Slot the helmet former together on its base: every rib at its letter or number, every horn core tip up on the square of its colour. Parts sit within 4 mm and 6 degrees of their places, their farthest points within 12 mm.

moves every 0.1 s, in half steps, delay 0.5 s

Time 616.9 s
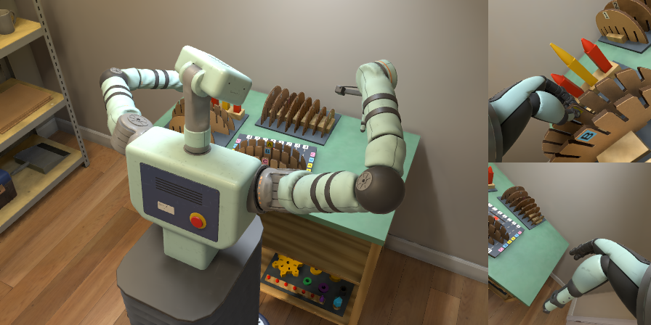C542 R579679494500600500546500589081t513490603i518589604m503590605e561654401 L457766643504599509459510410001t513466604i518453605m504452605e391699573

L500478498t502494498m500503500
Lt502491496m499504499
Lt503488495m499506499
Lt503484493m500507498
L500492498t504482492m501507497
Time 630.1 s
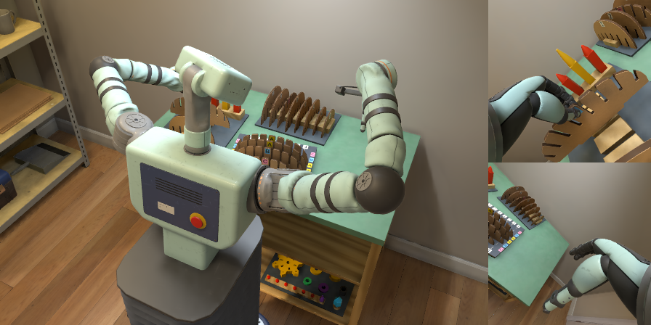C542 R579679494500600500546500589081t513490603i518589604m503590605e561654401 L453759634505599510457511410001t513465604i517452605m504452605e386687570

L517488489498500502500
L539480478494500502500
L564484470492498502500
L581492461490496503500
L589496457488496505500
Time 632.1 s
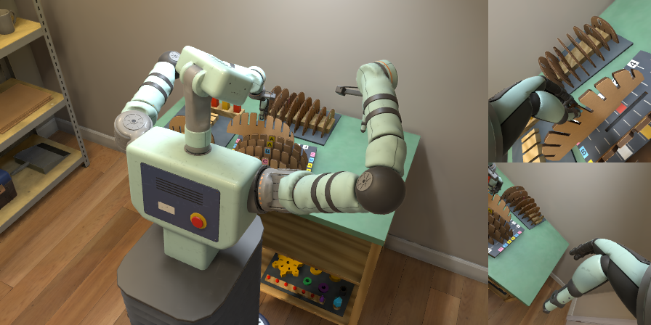C542 R580679494500600500546500589081t513490603i518589604m503590605e561654401 L518757603496598479465479409001t513465604i517452605m504452605e440685574

L498510500
hold
hold
L496496498
L496498498
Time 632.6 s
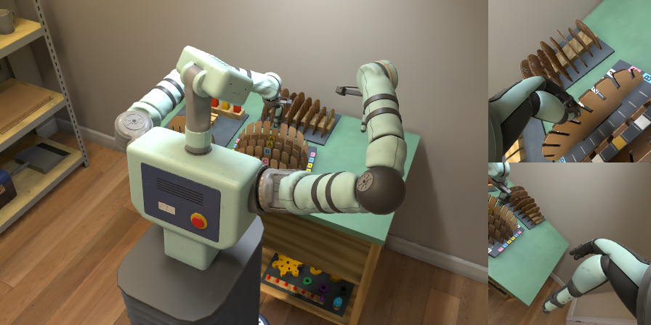C542 R580679494500600500546500589081t513490603i518589604m503590605e561654401 L529762597495596473466473410001t513465604i517452604m504452605e453690570

L496504498498500498500
L494510498496500498500
L496508502
L500504508498500500500
hold
hold
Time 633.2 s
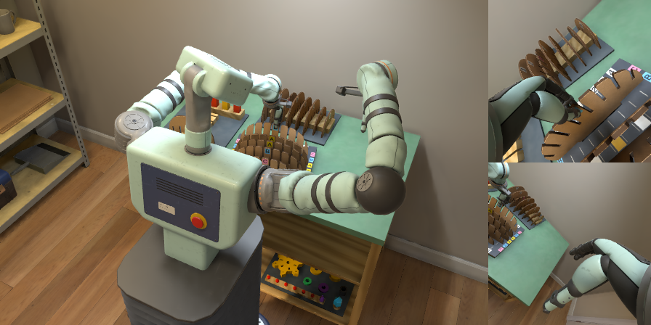C542 R580679493500600500546500589081t513490603i518589604m503590605e561654401 L529764597496596473466473410001t513465604i517452604m504452605e453692570

hold
L495496484516500497500
L492494467532500496500
L493496457536502494500
L494498460534502494500
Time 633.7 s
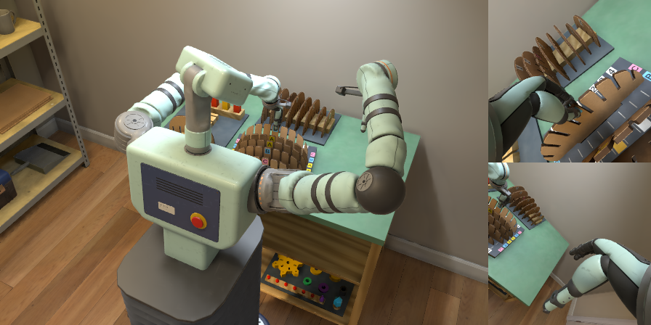C542 R580679494500600500546500589081t513490603i518589604m503590605e561654401 L529766598496596471466471410001t513465604i517452604m504452605e454694570

L498500474520500497500
L501502488
L498508496500500498500
L492516498498500494500
L490516499496500494500
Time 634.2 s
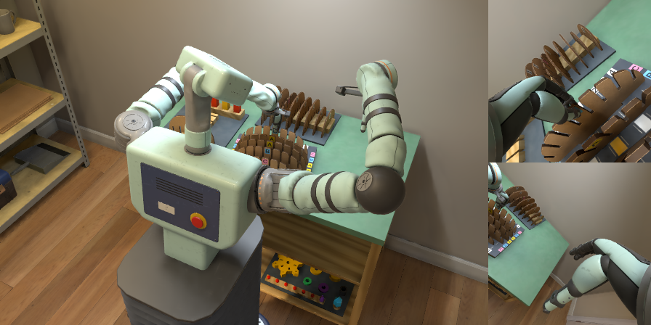C542 R580679493500600500546500589081t513490603i518589604m503590605e561654401 L529766593499599489465490407001t513465604i517452604m504452605e453687570

L490510499
L494506500498500498500
hold
hold
hold
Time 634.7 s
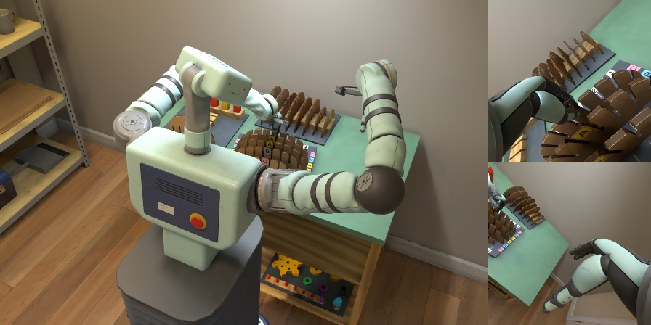C542 R580679494500600500546500589081t513490603i518589604m503590605e561654402 L528767590503600499465500406001t513466604i517452604m504453604e453686569

L498500500t500498499i500505498m500500501
L498496500t499500500i500501500m500501500
Lt500501500i500499500m500499500
Li500498500m500498499
Lt500501500i500497500m500497500
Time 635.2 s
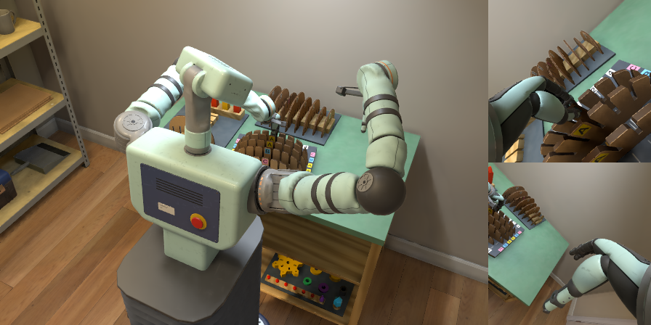C542 R580679493500600500546500589081t513490603i518589604m503590605e561654402 L527768590505600498465500406000t513466604i517452604m504453604e451687570

Lt500502500i500497500m500497500
Lt500504499i500496500m500497500
L498496500t500506499m500499500
L498494500t500505500i500499501m500499501
L498476500m500499501
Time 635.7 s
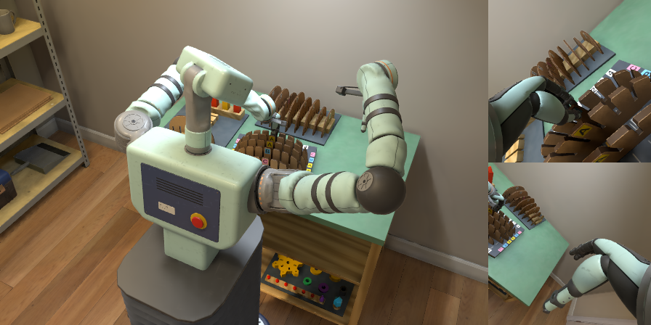C542 R580679494500600500546500589081t513490603i518589604m503590605e561654401 L527768590505600497465499406004t513468605i517451604m504451604e451686570

L496454500
L496444500m500499500
L498448498e496466494
L498466498
hold
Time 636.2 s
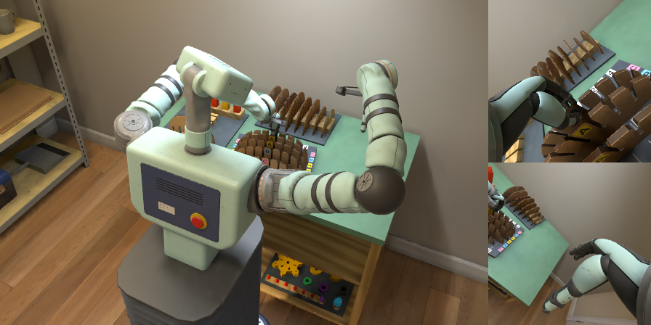C542 R580679494500600500546500589081t513490603i518589604m503590605e561654401 L527767590505600497465499406013t513473604i517447605m503448605e451686570

hold
hold
hold
hold
L496496500
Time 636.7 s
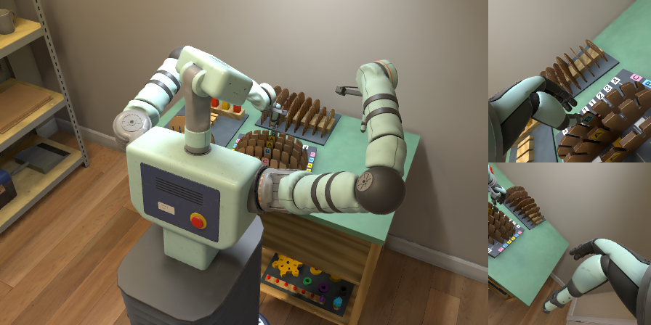C542 R580679493500600500546500589081t513490603i518589604m503590605e561654401 L527756590505600497465499406015t513475605i517447605m503447605e449678569

L494496500
hold
hold
hold
B500501498
B500503492
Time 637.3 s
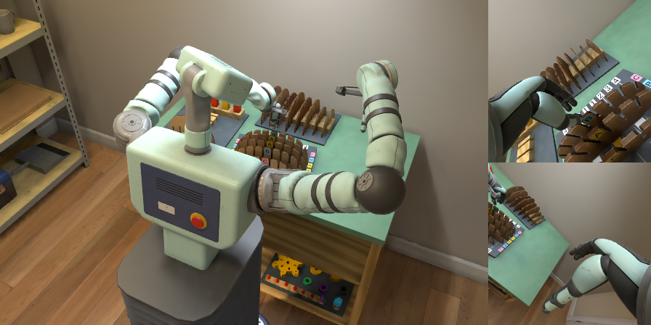C542 R580679493500600500546500589081t513490603i518589604m503590605e561654401 L527756591505600497465499406015t513475605i517447605m503447605e449678570

B500508482
B500513471
B500518461
B500522452
B500525444
B500528436
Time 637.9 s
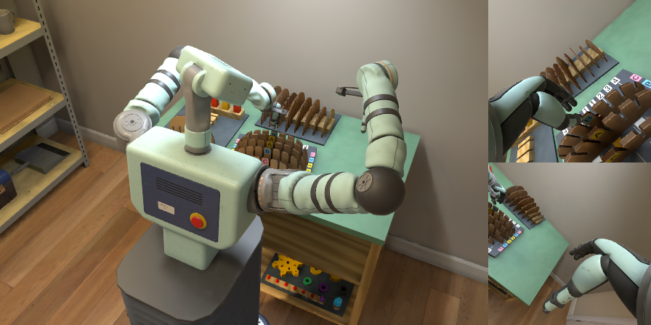C542 R580679492500600500547500589081t513490603i518589604m503590605e560654401 L528756590505600497464499407015t513475605i517447605m503447605e450678570

B501531430
B501533426
B501534423
B501534422
B501535422
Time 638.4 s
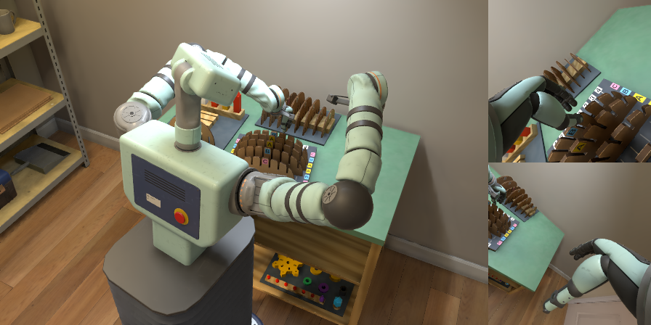C542 R574679479500600500560500580081t513490603i518589604m503590605e540654391 L538756583504600497450499414015t513475605i517447605m503447605e458678576

B501534423
B501532426
B501530432
B501528438
B501525445
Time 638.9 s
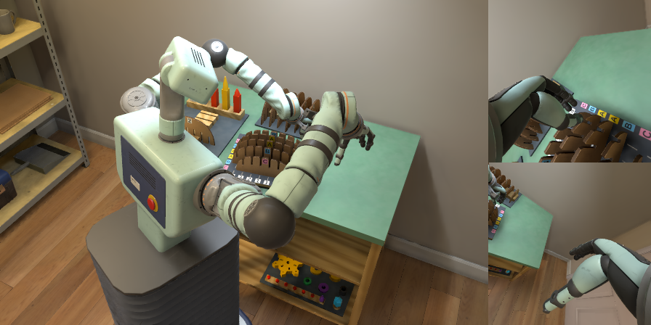C542 R558679454500600500582500558081t513490603i518589604m503590605e495654381 L557756565503600495425499433015t513475605i517447605m503447605e480678583

B500521453
B500516463
B500512473
B500507483
hold
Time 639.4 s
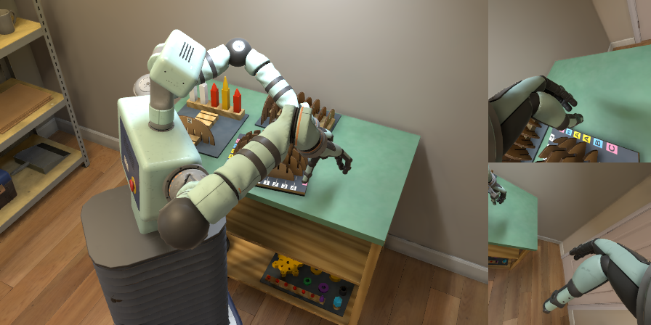C542 R541679440500600500593500536081t513490603i518589604m503590605e466654383 L566756547502600495412499453015t513475605i517447605m503447605e494678583

hold
hold
hold
hold
L496496506
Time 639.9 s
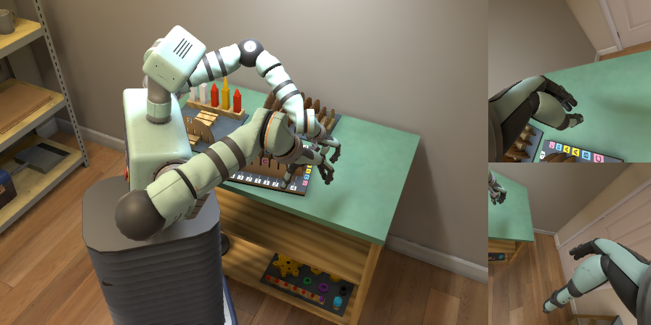C542 R531679434500600500597500524081t513490603i518589604m503590605e449654387 L570756537501600495406499465015t513475605i517447605m503447605e503678582

L493490522500504500500
L489484543500508498500
L482486571502514498500
L476492595502518498500
L476498605502520498500
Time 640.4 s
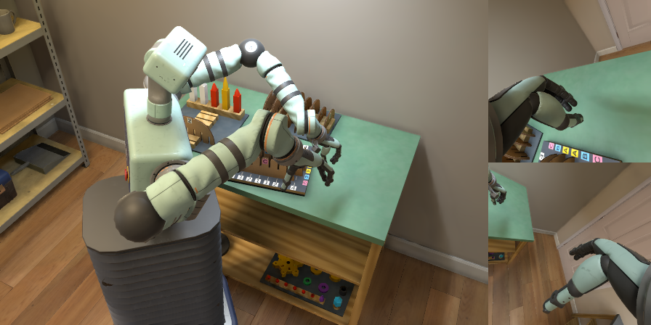C542 R531679433500600500597500524081t513490603i518589604m503590605e449654387 L570756537501600495406499465015t513475605i517447605m503447605e503678582

L476502605502520498500e445504581
L476504603502520498500e444502571
L476504603502520498500e442504565
L476502603502520498500e440506559
L478502603500520498500e441506553
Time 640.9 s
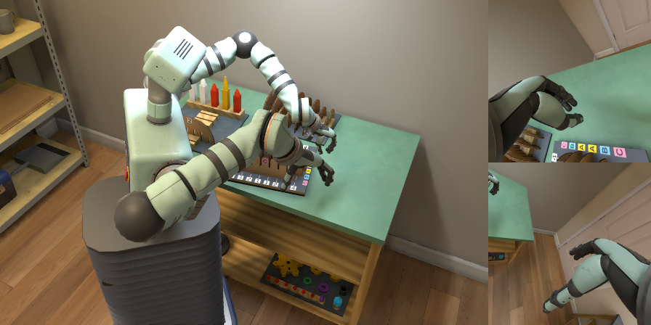C542 R531679433500600500597500524081t513490603i518589604m503590605e449654387 L567754552502600496403501474015t513475605i517447605m503447605e496677596

L478504605500520496500e445504541
L476504605502520496500
L476502603502520498500
L476502601502522498500
L476502603502522496500
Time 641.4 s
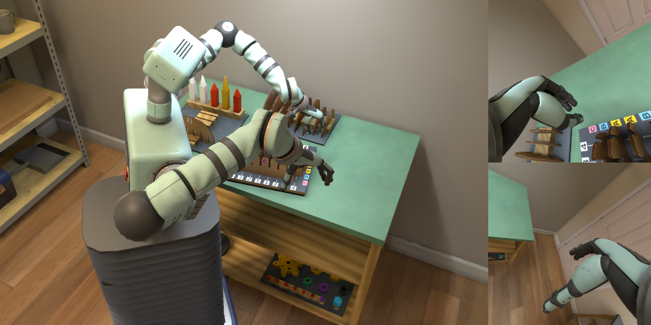C542 R531679433500600500597500524081t513490603i518589604m503590605e449654387 L561755580503600497400503494015t513475605i517447605m503447605e480678616

L476504603502522496500
L476504603502522496500
L476504601500522496500
L478504601500520496500
L478504599502520496500
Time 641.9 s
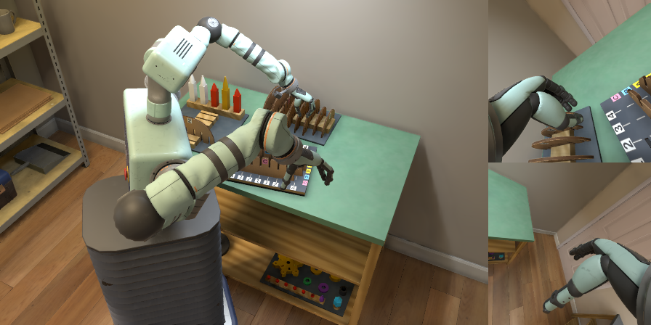C542 R531679434500600500597500524081t513490603i518589604m503590605e449654387 L555757609505600497401506513015t513475605i517447605m503447605e466680626

L481504589502518496500e514558495
L483508575500516498500e529562486
L485514555500512498500e533550484
L490514533502506498500e527534486
L495508514502502500500
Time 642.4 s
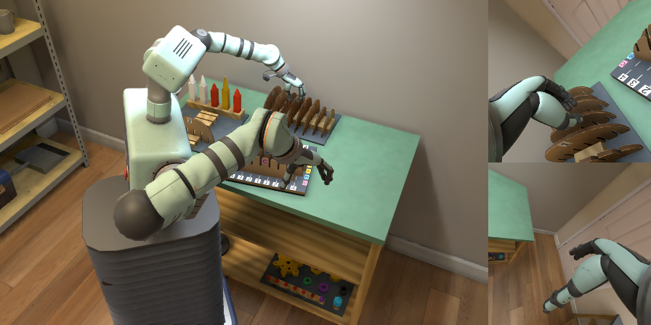C542 R531679434500600500597500524081t513490603i518589604m503590605e449654387 L549759637508600496406509532015t513475605i517447605m503447605e457695632

hold
hold
hold
hold
hold
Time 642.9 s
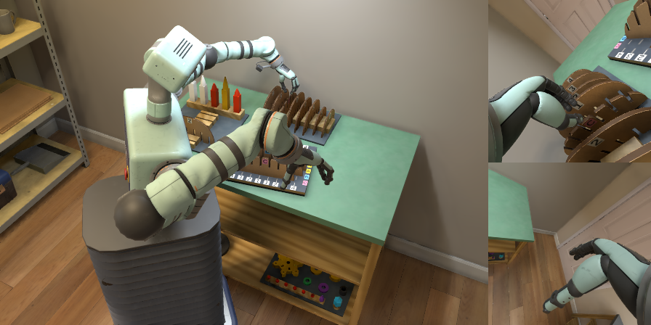C542 R531679434500600500597500524081t513490603i518589604m503590605e449654387 L545762656510599495411511544015t513475605i517447605m503447605e463709630

L500496498
L500494496
hold
hold
hold
L496518498
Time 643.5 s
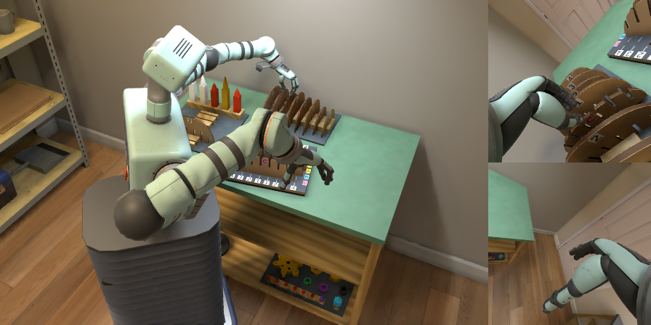C542 R531679434500600500597500524081t513490603i518589604m503590605e449654387 L545763656509599495411511544015t513475605i517447605m503447605e464709629

L496538498
L496544498e513540487
L498538498e513538485
L496524498e508522492
hold
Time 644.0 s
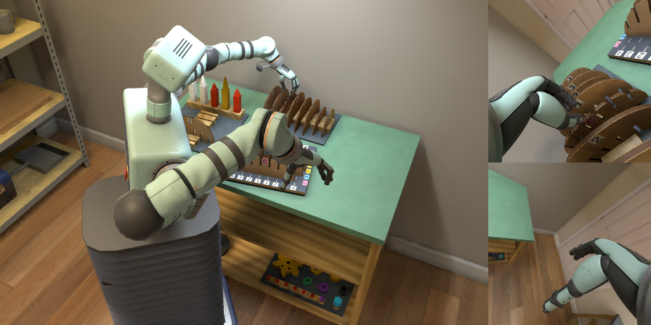C542 R531679434500600500597500524081t513490603i518589604m503590605e449654387 L546763656510599495411511544015t513475605i517447605m503447605e464709629

hold
hold
Lt500493500i501505500m500505500
Lt500490498i500508498
Lt501489498i500508498m500505500
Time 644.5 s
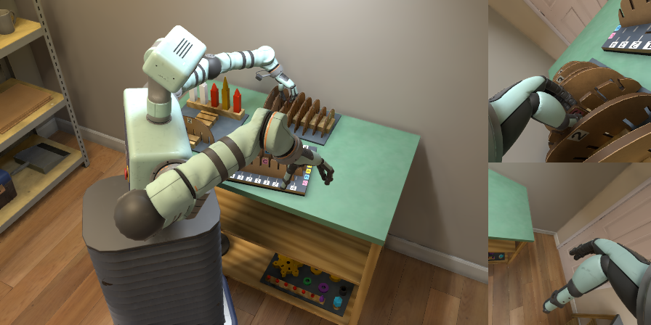C542 R531679434500600500597500524081t513490603i518589604m503590605e449654387 L545773656509599495411511544015t513475605i517447605m503447605e466717627

Lt501492498i499509497m500503500
Lt502489498i500509497
Lt501489497i500509496m500504499
Lt501487496i500509496m500505499
Lt502483494i499509496m500506498
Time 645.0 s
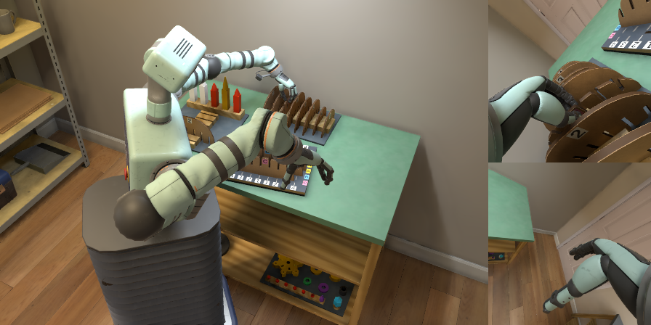C542 R531679434500600500597500524081t513490603i518589604m503590605e449654387 L545773656509599495411511544003t513468604i518452605m503451605e466717627

Lt501483493i498509496
Lt501482492m501506496
hold
hold
hold
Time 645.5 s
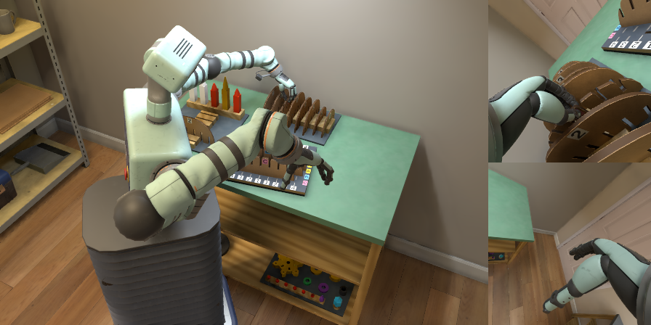C542 R531679434500600500597500524081t513490603i518589604m503590605e449654387 L545773656509599495411511544001t513467605i519454604m503453606e466717627

L498482498
L498466498
L498456498e494492506
L498452498e494496504
L496458500
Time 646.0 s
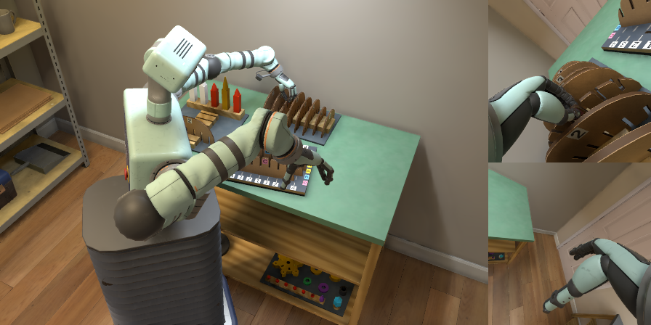C542 R531679434500600500597500524081t513490603i518589604m503590605e449654387 L545773656509599495411511544001t513466604i518453605m504452605e466717627

L496466498500502500500
L498478498
hold
hold
L498470498
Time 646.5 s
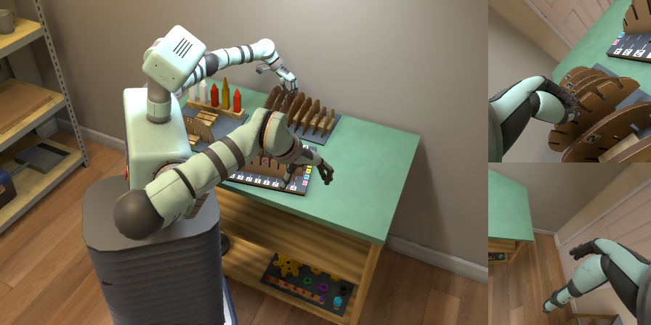C542 R531679434500600500597500524081t513490603i518589604m503590605e449654387 L545764656509599495411511544001t513466604i518453605m504452605e463714628

L498442498
L498424498
L496422498
L498432498
L498448498
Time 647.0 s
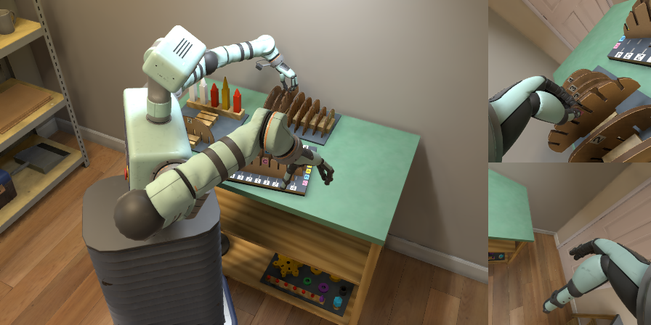C542 R531679434500600500597500524081t513490603i518589604m503590605e449654387 L545761656509599495411510545001t513466604i518453605m504452605e463713629

L498470500
hold
hold
hold
hold
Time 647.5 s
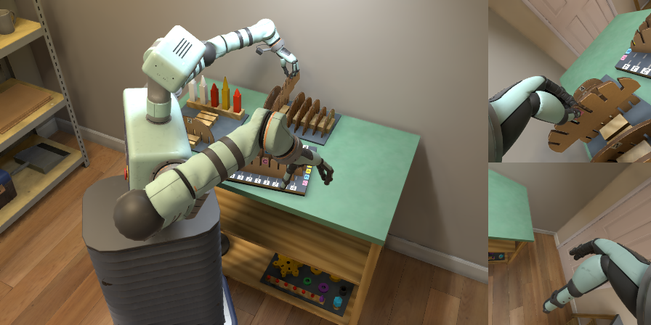C542 R531679434500600500597500524081t513490603i518589604m503590605e449654387 L545742656509599495411511545001t513466604i518453605m504452605e461704631

B499496505
B497486519
B494474536
B492466547
B492466546
B494474535
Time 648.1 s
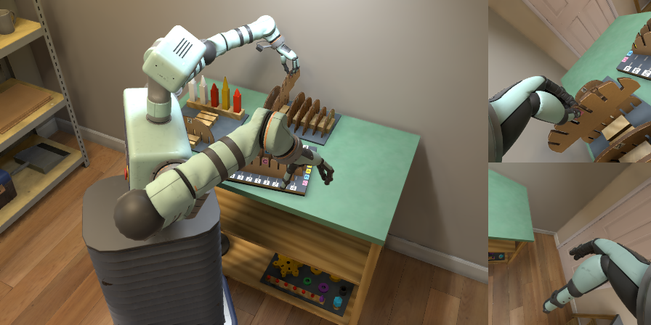C542 R531679434500600500597500524081t513490603i518589604m503590605e450654387 L545741656509599495411511545001t513466604i518453605m504452605e461704630

B497487518
hold
hold
hold
hold
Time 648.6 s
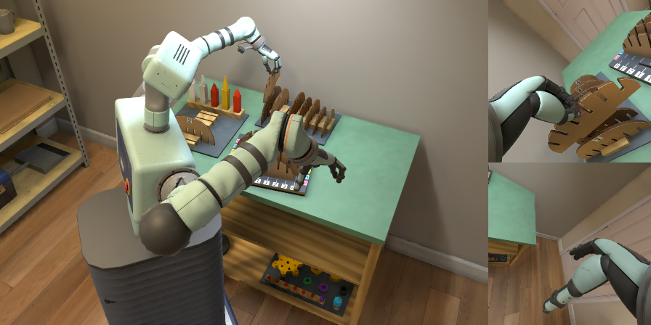C542 R539679433500600500593500536081t513490603i518589604m503590605e464654377 L524740655510599497406511533001t513466604i518453605m504452605e444703620

hold
hold
hold
hold
hold
